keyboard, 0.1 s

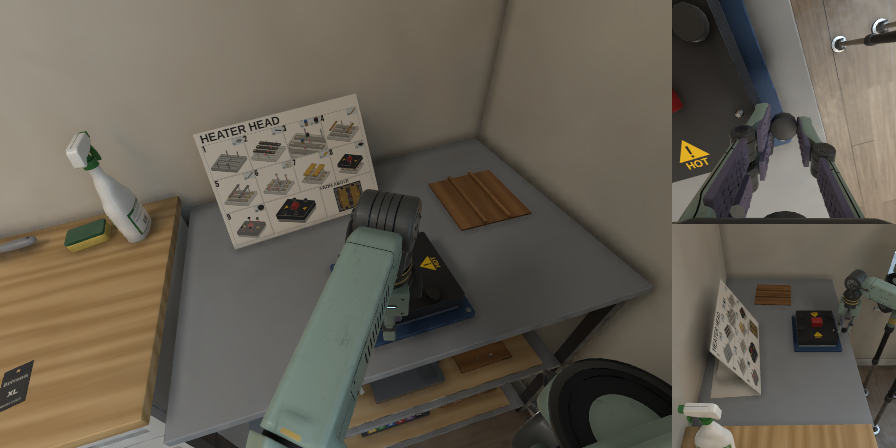R 32 518 279, 0 100 0, -7 0 -100, 24. Base. Camera 1459, -8 69 72, 99 11 0

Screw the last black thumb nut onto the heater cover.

> d2 r2 w9 q10 x5
